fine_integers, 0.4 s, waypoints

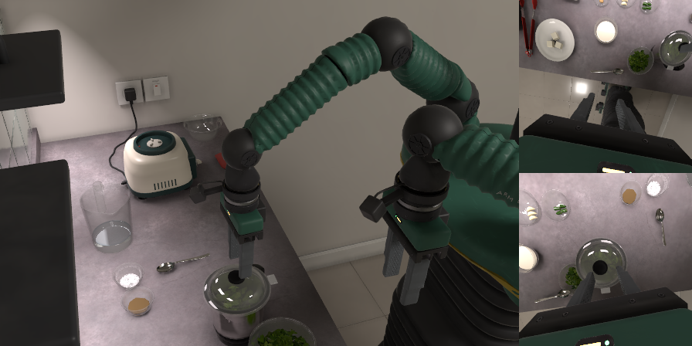R 578 -46 1090, 3 2 -100, 12 -99 -1, 48. L 388 215 1246, 0 0 -100, 0 -100 0, 48. Camera 746 718 1846, -21 -79 -57, -97 26 0
57798,-4629,108963,-31210,-1861,-530,4815,38754,21536,124568,31396,-23,-33,4805

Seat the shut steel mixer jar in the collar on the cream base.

52526,-10325,107155,-28923,-8443,-3650,4815,38692,21487,124595,31403,-21,-19,4805
